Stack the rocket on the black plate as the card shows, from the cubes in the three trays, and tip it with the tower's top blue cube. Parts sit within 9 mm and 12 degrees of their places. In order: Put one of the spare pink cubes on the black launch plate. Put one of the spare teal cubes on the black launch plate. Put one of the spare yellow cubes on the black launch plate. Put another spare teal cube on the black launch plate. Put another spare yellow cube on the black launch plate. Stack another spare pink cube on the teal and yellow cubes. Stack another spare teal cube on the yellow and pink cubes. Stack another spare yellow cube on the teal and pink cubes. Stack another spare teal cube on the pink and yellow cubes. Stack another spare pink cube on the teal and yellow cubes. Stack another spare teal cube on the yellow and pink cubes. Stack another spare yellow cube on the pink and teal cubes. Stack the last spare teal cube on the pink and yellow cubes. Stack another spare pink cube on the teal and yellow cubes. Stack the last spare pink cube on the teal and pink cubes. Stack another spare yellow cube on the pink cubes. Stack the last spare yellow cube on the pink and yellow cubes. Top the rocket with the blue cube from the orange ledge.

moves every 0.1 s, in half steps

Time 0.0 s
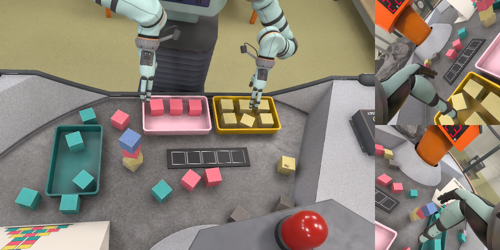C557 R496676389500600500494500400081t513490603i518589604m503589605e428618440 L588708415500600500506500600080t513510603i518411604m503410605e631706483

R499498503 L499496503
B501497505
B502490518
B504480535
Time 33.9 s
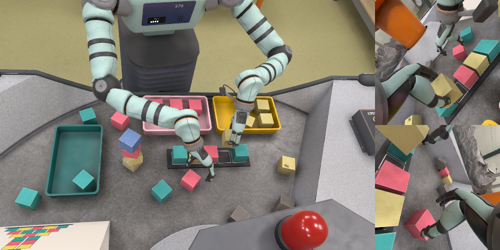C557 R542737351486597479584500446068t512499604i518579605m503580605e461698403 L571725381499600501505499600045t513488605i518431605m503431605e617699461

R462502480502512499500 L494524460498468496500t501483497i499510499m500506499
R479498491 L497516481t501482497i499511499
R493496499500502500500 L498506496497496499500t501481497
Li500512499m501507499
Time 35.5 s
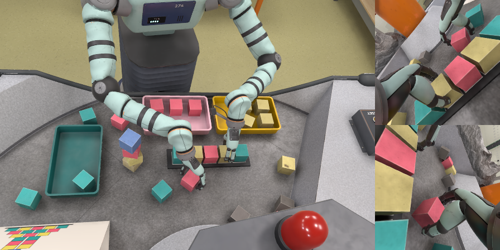C557 R537749347485597481580500440061t513502604i518575605m503576605e460702405 L570745375499600499492501600044t513488605i518431606m504431605e610708461

Rt500504500i500498500m500499500 Lt501500500i500501500m500501500
Rt501518499i499489500m500494500 Lt500501500i500499500m500499500
R498498501t500503500i500496500 Lt500501500i500498500m500498500
Rt500499500i500499500m500495500 Lt500501500i500498500m500497500
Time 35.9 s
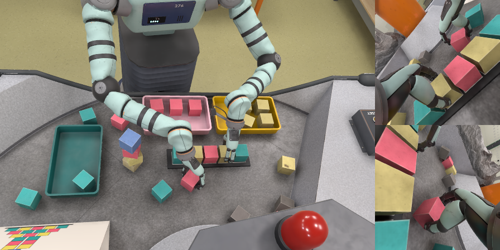C557 R537749347485597481580500440047t513511605i518570606m503570605e460703405 L570746375499600499492501600048t513490605i518429606m504429605e610709461

Rt500509499i500494499m500498499 Lt500502500i500497500m500497500
Rt502528494i499484498m500494499 Lt500508500i500493500m500493500
Rt504542486i499475494m501488497 Li500495500m500496500
Rt504539486 Lt500505500
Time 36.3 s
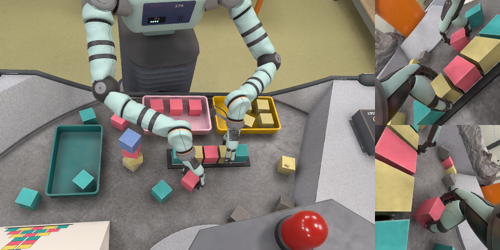C557 R537749347485597481580500440044t513513604i517569605m503570605e460703405 L570746375499600499492501600061t513497605i518423606m504423605e610709461

Rt503534489i500476495 L499496503
R499490503t503528492i500480496m500489498 L499486503
R497480504t502521496i500485498m500492499 L499470503
R497466504t501516497i499489498m500494499 L487452509500506500500
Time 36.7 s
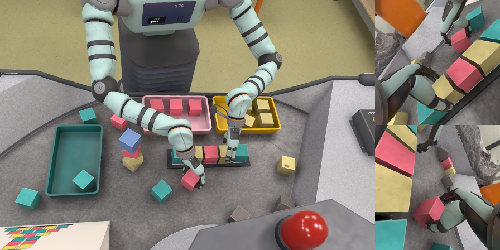C557 R537747348485597481580500440044t513512604i518569605m504570605e459702404 L570742376499600499492501600062t513498605i518423606m504423605e611708460

R498452505t501512498i499491499m500495499 L469438522499518498500
R497440511500498500500t501509499i499493500m500496500 L443442541499536498500
R496432523500492500500t501507499i500495500m500497500 L413458562502554499500
R494438531500482500500t501511499i500493500 L394472577503564501500
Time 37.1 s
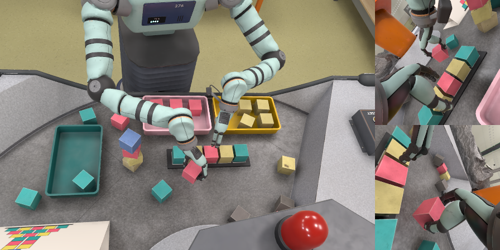C557 R537734351487597480583500444046t513511604i518569605m504570605e457699402 L555731386500600499523501597062t513498605i518423606m504423605e613704459

R491452537500468500500t501517498i500489499m500495499 L387484581503570501500
R491468542500460500500t501524495i499484497m500492498 L387492581503574501500
R492478543503458501500t501524495 L389496580503576501500
R492486543503456501500 L387500581501576502500
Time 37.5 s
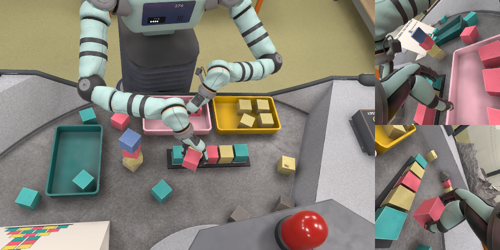C557 R536728358492597477594500467044t513512604i517568605m503569605e450698401 L534730401500600500566500575062t513498605i518423606m504423605e610705456

R492490543502456499500t502522495i500486498m500493499 L387502581500574500500
R492492543502458499500t502521496i500487498 L390506579502568499500e444518465
R492492543500462500500t501519497i500488499m500494500 L400512571503558501500e440522469
R492494539500468500500t501517497 L420518558501546502500e447522479
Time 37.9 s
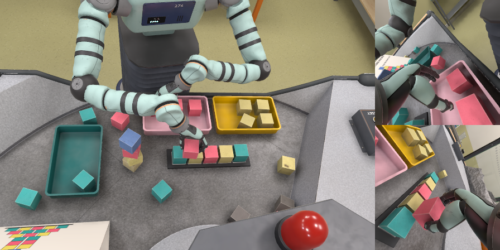C557 R534727368500597475600500500045t513512605i518569605m503569605e444698401 L509733419501600500595500531062t513498605i518423606m504423605e598708449

R495496532503476501500t501516497i500489499m500495499e490496499 L444524543501532502500e459522493
R498496522503486501500t501515498i500490499 L466520526501520502500
R499496510500494500500t501514498 L488508511
Rt501516498
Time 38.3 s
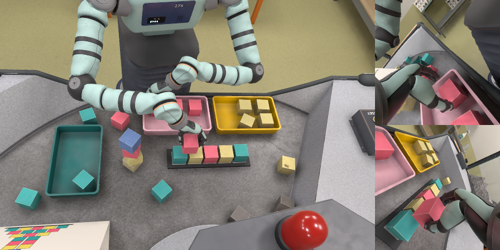C557 R534726372502597476600500510045t513511604i518569605m503569605e442697401 L503737423500600500598500519062t513498605i518423606m504423605e592711448

Rt501518497i500488499m500494499
Rt501519497
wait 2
R502498504
L501498502
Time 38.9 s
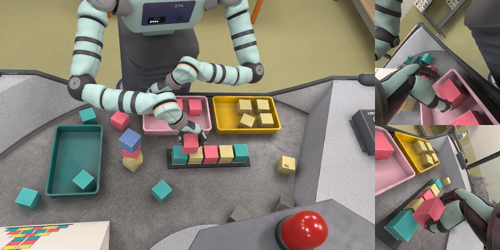C557 R534727372502597476600500509045t513512604i518569606m503569605e442697401 L503737423500600500598500519062t513498605i518423606m504423605e593712448

R502496504
R501496502
hold
R499500503 L499500503
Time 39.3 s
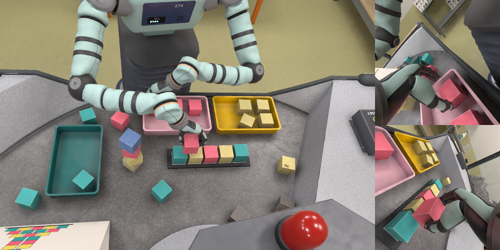C557 R534727372502597476600500509045t513512604i518569606m503569605e443697401 L503737423500600500598500519062t513498605i518423606m504423605e593712448

R497516504502498499500 L499512503
R497532504504496498500 L501528502
R496532502 L501534502500498500500
R499524503 L500532500t500498500i500501500m500503500
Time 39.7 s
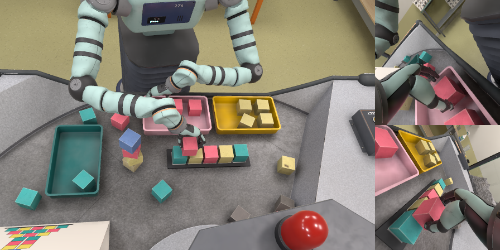C557 R534732372503597478599499511045t513512604i518569606m503569605e442701403 L503741423500600500598500519062t513498605i518423606m504423605e592715451

R499514503 L499522503t500496500i500504500m500505500
R499506503t500514498i499491499m500495499 L499510503t500493500i500506500
Rt500505500i500497500m500498500 L499504503t500491500i500509500m500505500
Rt500499500i500501500m500501500 Lt500496500i500504500m500505500
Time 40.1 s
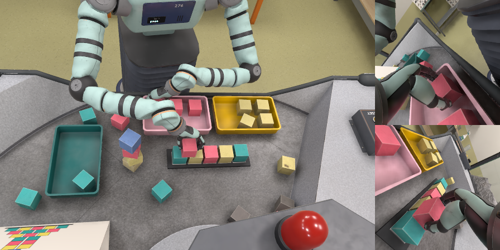C557 R534735372503597477599499511045t513512604i518569605m503569605e442702404 L503746423500600500598500520052t513493605i518428606m504428605e592717453

Rt500499500i500501500m500501500 Lt500497500i500504500m500505500
Rt501498500i500502500m500502500 Lt500493499i500505499m500502499
Rt500498500i500502500m500502500 Lt501475495i499515497m500506498
Rt500493500i500506500m500506500 L501496502t503461488i499524494m500512497
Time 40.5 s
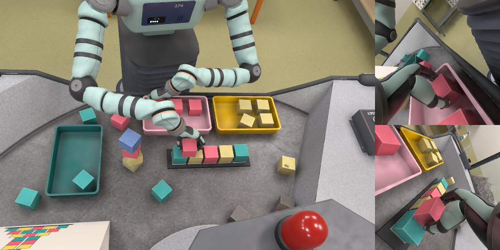C557 R534735372503597477599499511050t513509605i518571606m503572605e442702404 L503746423500600500598500520045t513489604i518432605m504431605e592717453

R501496502t500493500i500506500
Ri500504500 Lt503465490m500514498
Ri500501500 Lt503472493i500520496m500511498
R499494503 L498494501t502478496i500515498m500509499
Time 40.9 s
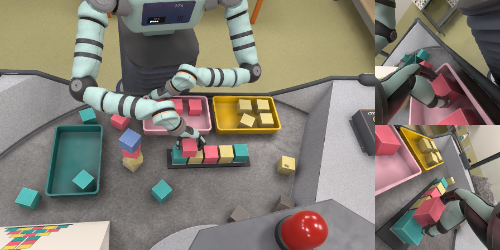C557 R534735372503597477599499511062t513502605i518577606m503577605e442702404 L503746423500600500598500520044t512489605i518432605m504432605e592717453

R499480503 L498482501t502484498i500511499m500506499
R498460501t500502500i500498500m500498500 L501466502t501488498i499508499m500505499
R494434494502504499500t500504500 L506446499t501491499i499506500m500504499
R486418483503510501500t500515500i500492500m500495500 L514430492500502500500t500493500i500505500m500503500e511460471
